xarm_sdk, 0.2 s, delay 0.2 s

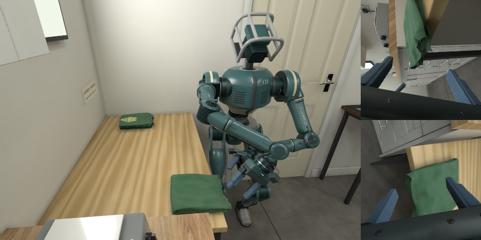R 565 -168 889, 15 -64 -75, 9 -75 66, 89. L 413 -145 821, 71 -67 -23, -3 30 -95, 100. Base. Camera 1111 -388 1458, -90 1 -44, 1 100 -2
right.set_servo_cartesian([565.4, -167.7, 888.9, 138.7, -3.2, 9.6])
right.set_gripper_position(689)
left.set_servo_cartesian([412.6, -145.4, 821.0, -103.5, 11.0, -136.1])
left.set_gripper_position(769)
base.move(0.0, 0.0, 0.0)

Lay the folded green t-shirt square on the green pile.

right.set_servo_cartesian([573.8, -153.1, 865.3, 127.7, -3.5, 11.1])
right.set_gripper_position(720)
left.set_servo_cartesian([412.6, -145.4, 821.2, -103.5, 11.0, -136.1])
base.move(-0.1, 0.0, 0.0)
